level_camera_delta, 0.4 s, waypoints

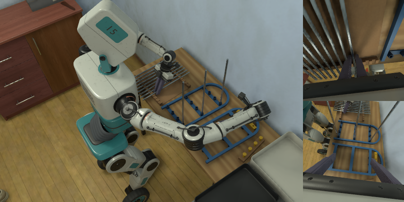R 303 1228 865, -27 84 47, 86 0 50, 128. L -74 1445 1241, -34 91 -24, 58 0 -82, 15. Base. Camera 2189, -6 78 63, 100 8 0

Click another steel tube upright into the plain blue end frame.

R500500500 L500497500500500500485 B500500500
